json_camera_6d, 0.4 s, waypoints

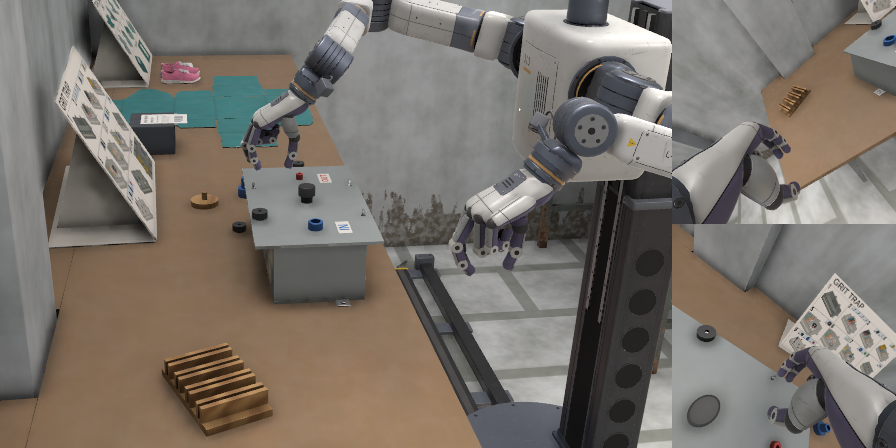R -121 -120 1718, -3 92 40, -99 2 -13, 44, tips 15 18 125, 24 76 125, 6 77 125, -10 40 66, -22 39 60. L 208 52 1224, -3 92 40, 98 -4 17, 42, tips 15 -18 124, 24 -76 126, 7 -75 126, -10 -40 66, -22 -40 59. Base. Camera 752, 3 -92 -40
{"right": {"position": [-0.121, -0.120, 1.718], "rotation": [0.124, 0.401, -0.908, -0.992, 0.019, -0.127], "gripper": 0.044, "thumb": [0.015, 0.018, 0.125], "index": [0.024, 0.076, 0.125], "middle": [0.006, 0.077, 0.125], "ring": [-0.010, 0.040, 0.066], "little": [-0.022, 0.039, 0.060]}, "left": {"position": [0.208, 0.052, 1.224], "rotation": [-0.172, -0.400, 0.900, 0.985, -0.044, 0.169], "gripper": 0.042, "thumb": [0.015, -0.018, 0.124], "index": [0.024, -0.076, 0.126], "middle": [0.007, -0.075, 0.126], "ring": [-0.010, -0.040, 0.066], "little": [-0.022, -0.040, 0.059]}, "base": [0.000, 0.000, 0.000]}

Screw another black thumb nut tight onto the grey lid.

{"right": {"position": [-0.108, -0.179, 1.872], "rotation": [0.426, 0.378, -0.822, -0.904, 0.151, -0.399], "gripper": 0.044, "thumb": [0.015, 0.017, 0.125], "index": [0.024, 0.075, 0.125], "middle": [0.006, 0.076, 0.125], "ring": [-0.010, 0.040, 0.066], "little": [-0.021, 0.039, 0.060]}, "left": {"position": [0.208, 0.051, 1.224], "rotation": [-0.172, -0.399, 0.901, 0.985, -0.045, 0.169], "gripper": 0.042, "thumb": [0.015, -0.018, 0.124], "index": [0.024, -0.076, 0.126], "middle": [0.007, -0.076, 0.126], "ring": [-0.010, -0.040, 0.065], "little": [-0.021, -0.040, 0.059]}, "base": [0.000, 0.000, 0.000]}
